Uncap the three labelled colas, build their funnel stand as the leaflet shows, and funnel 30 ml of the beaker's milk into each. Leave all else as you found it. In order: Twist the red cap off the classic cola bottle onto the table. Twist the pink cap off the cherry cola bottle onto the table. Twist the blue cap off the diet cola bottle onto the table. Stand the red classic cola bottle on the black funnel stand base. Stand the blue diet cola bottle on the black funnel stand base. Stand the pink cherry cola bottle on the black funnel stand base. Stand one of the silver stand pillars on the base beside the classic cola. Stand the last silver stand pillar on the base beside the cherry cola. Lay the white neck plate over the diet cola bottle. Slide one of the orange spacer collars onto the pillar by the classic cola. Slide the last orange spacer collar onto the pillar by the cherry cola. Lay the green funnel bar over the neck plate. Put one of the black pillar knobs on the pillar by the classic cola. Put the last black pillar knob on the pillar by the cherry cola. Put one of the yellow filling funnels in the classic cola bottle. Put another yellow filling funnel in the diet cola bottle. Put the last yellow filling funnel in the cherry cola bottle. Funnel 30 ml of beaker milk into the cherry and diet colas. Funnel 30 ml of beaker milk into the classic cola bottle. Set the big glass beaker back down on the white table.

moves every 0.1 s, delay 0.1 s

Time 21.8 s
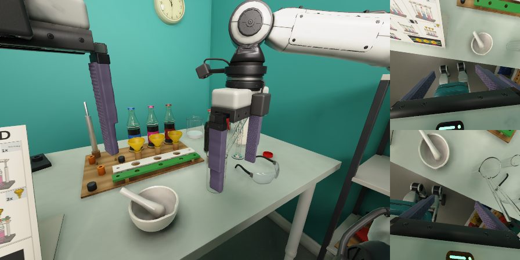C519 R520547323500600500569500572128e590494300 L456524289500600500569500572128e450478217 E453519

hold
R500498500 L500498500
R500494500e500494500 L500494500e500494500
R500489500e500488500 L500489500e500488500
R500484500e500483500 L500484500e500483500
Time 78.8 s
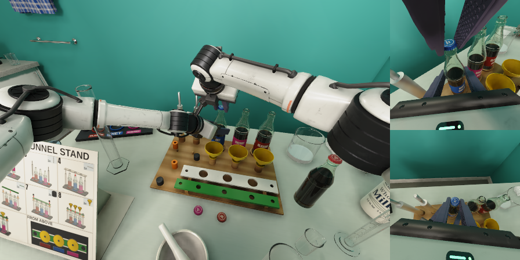C538 R525576383528577558590500456028e554527286 L528600385561553558569500428058e425536313 E512538

hold
R499500501500497500500
R499500501500492500500
R499500500500486500500
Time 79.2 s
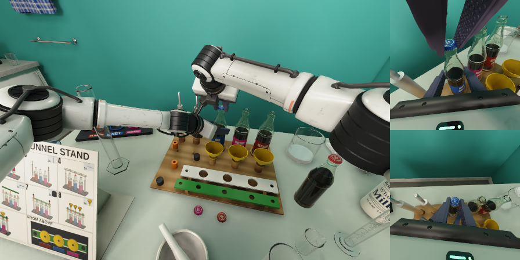C538 R525576383525577559592500461028e557527286 L527600385561553558569499428058e425536313 E512538

R499500500500480500500
R499500500500477500500
R498500500500475500500e535503494
R498500500500475500500
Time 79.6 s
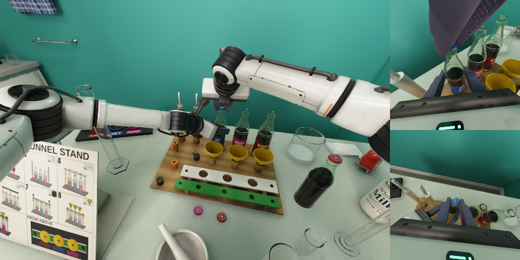C538 R525576383504577564600500493028e573529284 L527601385561553558569500428058e425536313 E512538

R498500500500475500500
R497500500500475500500
R497500500500475500500
R498501500501476500500
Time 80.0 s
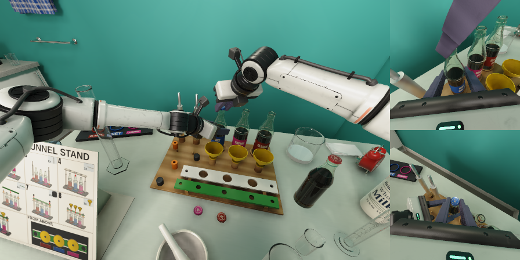C538 R524576383479577561595501531028e583533282 L527601385561553558569499428058e424537313 E512538

R498501500501476499500
R497501500500476499500
R497501500500478500500
R497501499500484500500
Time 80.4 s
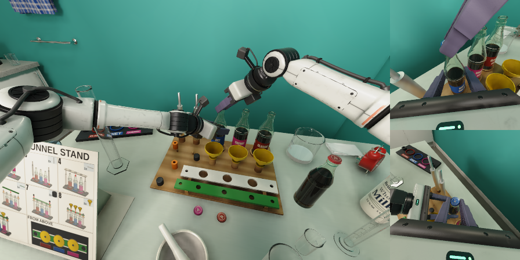C538 R524576383459576550578500563028e583537282 L527601385561553558569499428058e425537313 E512538

R497500499500490500500
R498497499
R498495499499499500500
hold
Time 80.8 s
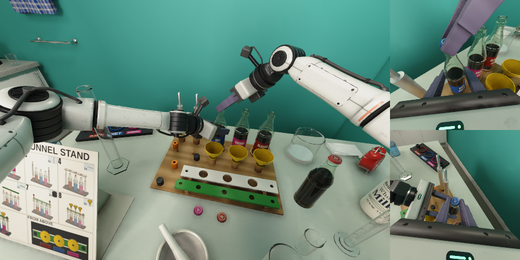C538 R524574383455576547572500569028e581537282 L528601385561553558569500428058e425537313 E512538

R499499500
hold
R500500500
R500499500
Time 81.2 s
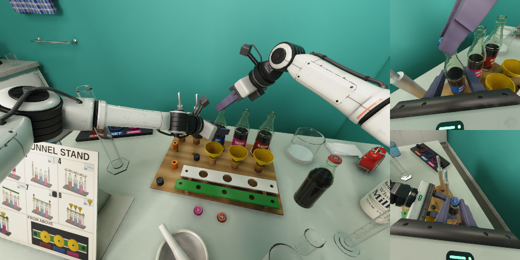C538 R523574383455576546572500569028e581536283 L528601385561553558569500428058e425537313 E512538

R500492500e500492499
R500481498
R498466493500502500500
R496455486500505500500
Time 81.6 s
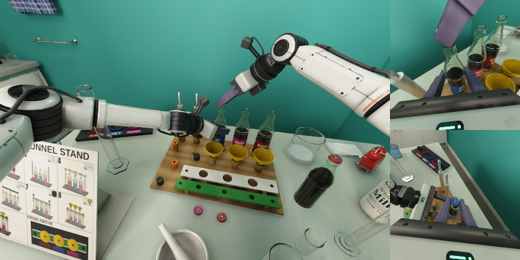C538 R523565381456576547573500568028e581531282 L528600385561553558569500428058e425536313 E512538

R492453477500509499500
R488456468499512500500
R485461461499514500500e514470487
R483467457499515500500e510468487
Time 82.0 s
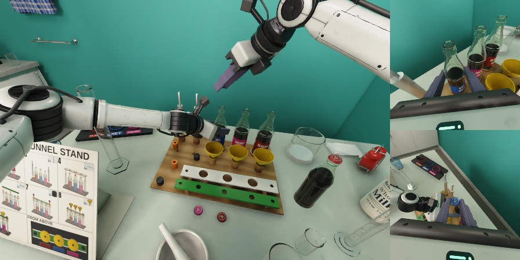C538 R518546368465576554584500555028e587519278 L528600385561553558569500428058e425536313 E512538

R480476454499516500500e504471489
R477486451499516500500e497475492
R475499450499515500500e493480495
R475510451499513501500e489484498
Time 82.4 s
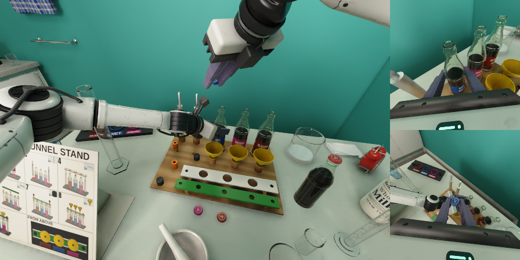C538 R508539347479576561594499533028e587508274 L528601385561553558569500428058e425536313 E512538

R475523455499510501500
R476534459499506500500
R478543466
R481548471499499500500
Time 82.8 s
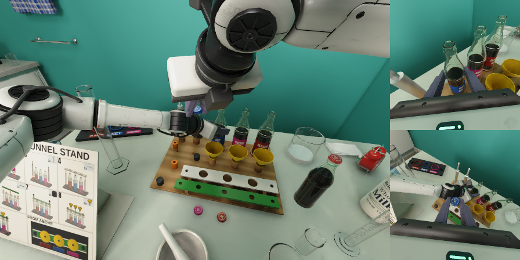C538 R497553329485576563597499523028e581507276 L528600385561553558569500428058e425536313 E512538

R484552476499496501500e492516509
R486555479499494501500
R487556483500492500500
R489557486500490500500
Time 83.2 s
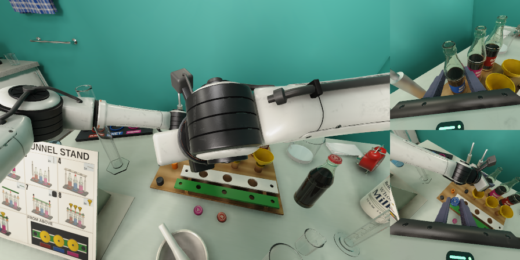C538 R490577320480576561595500531028e578516281 L528601385561553558569500428058e425536313 E512538

R491558488499489500500e502534507
R492558490500488500500e503534505
R493559491500487500500e506534502
R496558493500488500500e506535500 Le500501501
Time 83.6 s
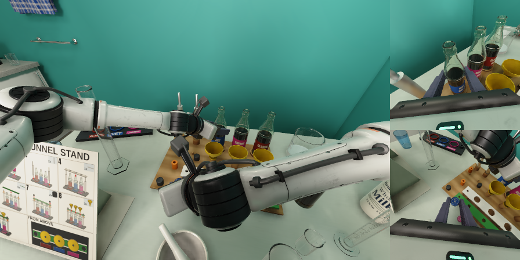C538 R486602315469577557588500548028e579531283 L528600385561553558569500428058e425536313 E512538

R498551496500491500500e505533499
R499543498500495500500e501527499
R500532499
R500520500
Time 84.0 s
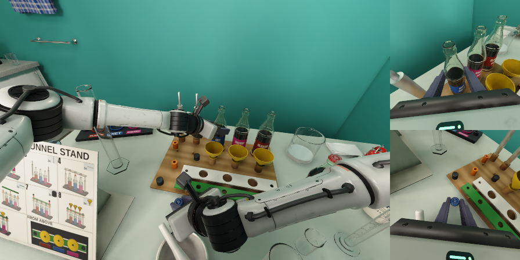C538 R485622314464576554583500556028e580544282 L528600385561553558569500428058e425536313 E512538

R501511500
R501506500
hold
hold
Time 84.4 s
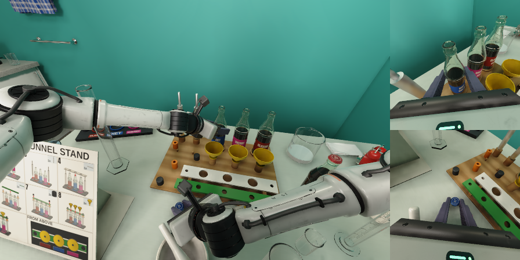C538 R486626314464577554583500556028e580547282 L528600385561553558569500428058e425536313 E512538

hold
R500499501500500500514 L500500500500500500516
hold
R500500500
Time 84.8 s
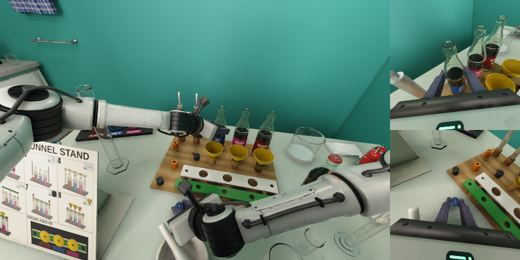C538 R486625314464577554583500555035e580547282 L528600385561553558569500428068e425536313 E512538

hold
hold
hold
hold
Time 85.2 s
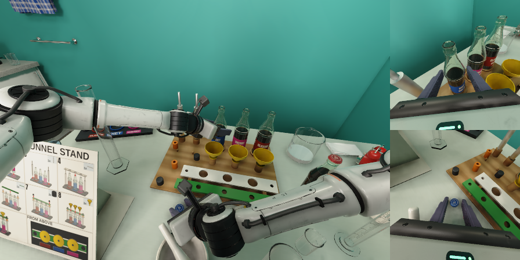C538 R486625314464577554583500555042e580547282 L528600385561553558569500428074e425536313 E512538

hold
R500496500 L498498498
R500490500 L494495495
R501483500 L489490490
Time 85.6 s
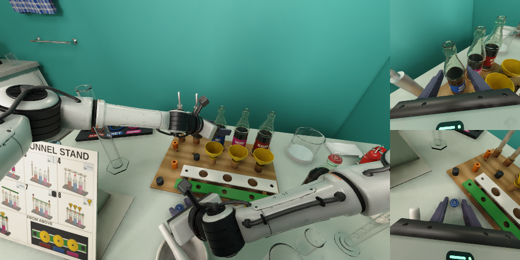C538 R486623314464576554583500556042e580545282 L526599384561553558569500428074e423536313 E512538

R505480499499500499500e506481500 L485487485
R519482497495500497500e514472497 L483485483
R536486494492500495500e526469490 L485483481500500501482e486494496
R549487491491500494500e535467483 L497478476497498503500e493479496
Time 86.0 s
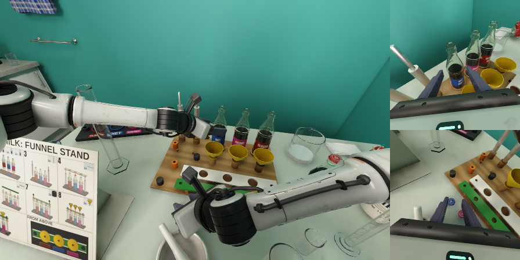C538 R494615312468581549583500556042e587534280 L520593377561554559569500428074e413532310 E512538

R555487489490500493500e539465477 L511473472494496505500
R557486488489499493500e538468472 L524472471493496507500
R557486488490499493500e537472468 L533472473492498508500
R557486488492499494500e536478464 L540471480493500507500
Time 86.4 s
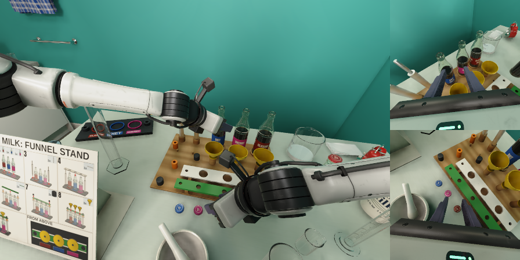C538 R519609307475590536583500556042e604521268 L528580365552564556573500431056e422517310 E512538

R556486487492499494500 L545473487495501505500
R557487485493500495500 L550478495496502503500
R557489485494500495500 L551483504497503502500
R554491484495500496500e529501454 L549490511499503501500
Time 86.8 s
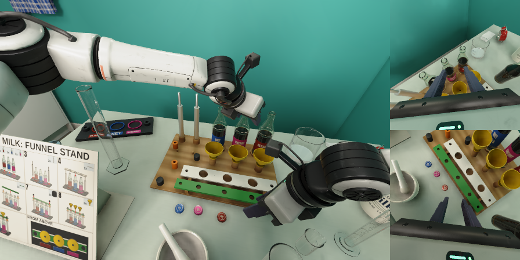C538 R543603300481595527582500557042e619517248 L549570362550571550571500429056e444511310 E512538

R549492484496500497500e523502456 L543496514500502500500
R536495488497500497500 L529501513
R523498492 L515504509
R511500496 L505503506
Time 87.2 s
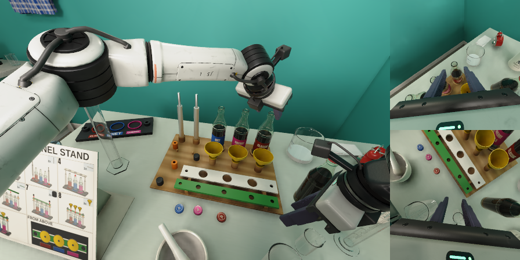C538 R559601295484596523582500557042e626519233 L563570366550572549570500428056e459516308 E512538

R503500499499500499500
hold
hold
hold
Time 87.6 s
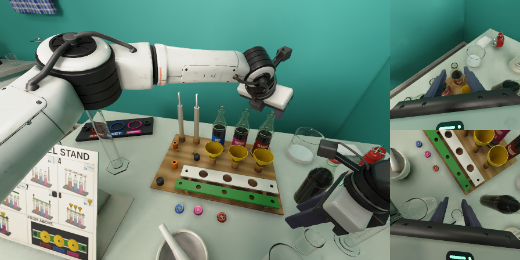C538 R560601294485596522582500557042e627519233 L564571367550571549570500428056e459517308 E512538

L500500500500501500500
hold
hold
L502502502
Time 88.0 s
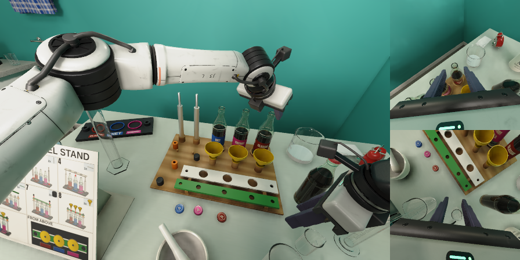C538 R560601294485596522582500557042e627519233 L563571367551571549569500428056e459517308 E512538

L505506505
L509511509500500499500
L512515513
L512515513
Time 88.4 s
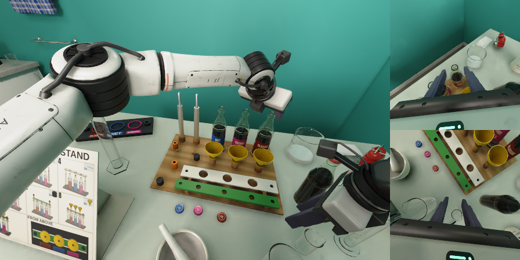C538 R560601294485596522582500557042e627519233 L567575371551571548569499428056e464522308 E512538

L511514510
L507509507
L504505504
hold
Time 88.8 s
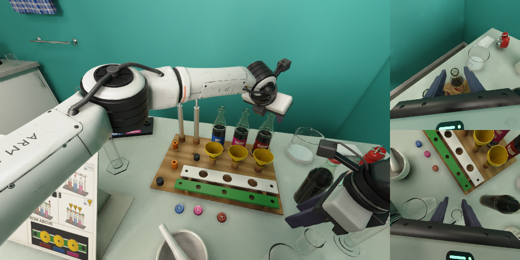C538 R560601294485596522582500557042e627519233 L571579374551571548569500428056e470527306 E512538

hold
hold
L500500501500499500460
hold
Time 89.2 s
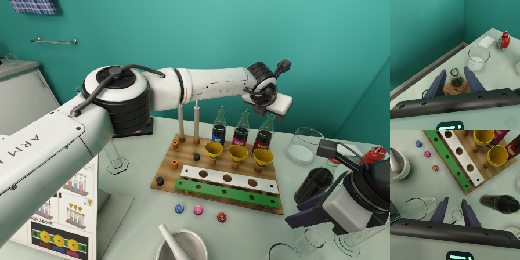C538 R560601294485596522582500557042e627519233 L571579374551571549569500428056e470527306 E512538

L500500500
hold
hold
hold
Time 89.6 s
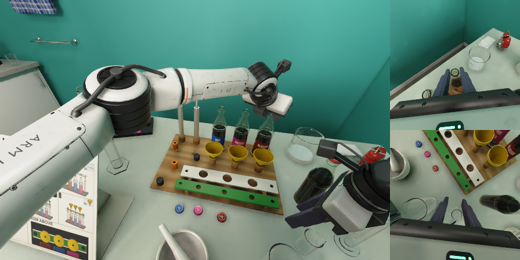C538 R560601294485596522582500557042e627519233 L571579374551571549570500428027e470527306 E512538

hold
hold
L500495500
L500489500
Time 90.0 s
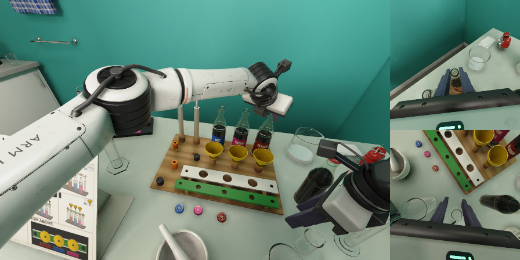C538 R560601294485596522582500557042e627519233 L571579374551571549570500428027e470526306 E512538

L500476500
L500466498
L498456495
L495450493
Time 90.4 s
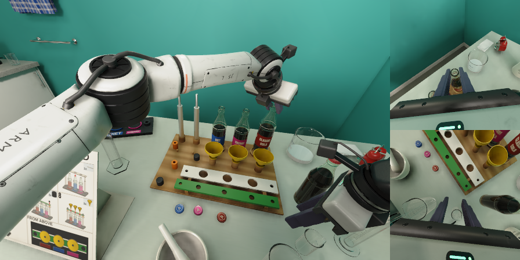C538 R560601294485596522582500557042e627519232 L570566373551571549570500428027e470520305 E512538

L489451488501501499500
L484456482
L475462479501501500500
L467468479
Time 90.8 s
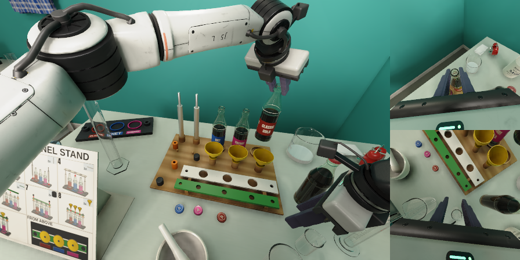C538 R560601294485596522582500557042e627519232 L563547366551571549569500427027e459508305 E512538

L459477483
L454485487e450485499
L450490493500499499500e450490498
L449494499499498500500e450495496
